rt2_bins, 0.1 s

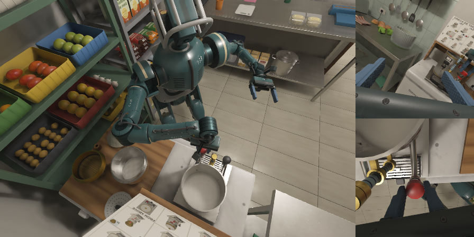R 468 -132 180, -1 1 -100, -70 -71 0, 34. L 403 285 208, 86 -51 -7, -48 -84 25, 110. Base. Camera 661 -325 863, -49 21 -84, 48 88 -6

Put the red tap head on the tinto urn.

0 128 128 128 127 129 85 204 128 128 128 128 128 128 0 128 128 128
